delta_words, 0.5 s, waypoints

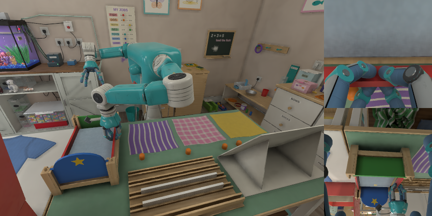R -410 320 853, 17 83 -53, 85 -40 -35, 126, tips 0 -73 123, 72 0 123, 0 72 123, -72 0 123. L -206 454 518, 5 100 1, -84 3 55, 7, tips 0 10 122, 12 0 122, 0 -10 122, -10 0 123. Base. Camera 546, 1 50 87, 100 -3 0

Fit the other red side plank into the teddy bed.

L down 12 close 7t501468472i457501447m501540449r543502452
